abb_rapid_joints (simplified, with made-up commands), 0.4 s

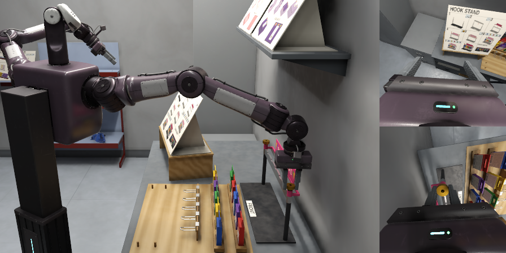R joints -47 113 -43 39 6 66 -95, 259 -832 223, 0 0 -100, -46 89 0, 28. L joints 143 59 -122 97 -54 31 97, 587 220 511, 48 -50 -72, -72 -69 0, 110. Torso joints 851. Base. Camera -864 -1111 827, 81 48 -33, 51 -86 0
T_ROB_R: MoveAbsJ [-47.0,112.9,-43.2,39.2,6.4,65.7,-94.8], v10, fine, tool0;
T_ROB_R: g_MoveTo 27.6;
T_ROB_L: MoveAbsJ [143.4,58.6,-121.5,96.7,-53.6,31.4,96.9], v10, fine, tool0;
T_ROB_L: g_MoveTo 110.0;
Set_torso [850.8];
Set_base [0.0,0.0,0.0];

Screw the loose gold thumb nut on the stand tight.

T_ROB_R: MoveAbsJ [-47.0,112.0,-34.4,38.2,-15.1,65.9,-63.2], v100, fine, tool0;
T_ROB_R: g_MoveTo 25.6;
T_ROB_L: MoveAbsJ [143.5,58.8,-121.6,96.7,-53.7,31.4,96.8], v10, fine, tool0;
Set_base [0.1,0.1,0.0];
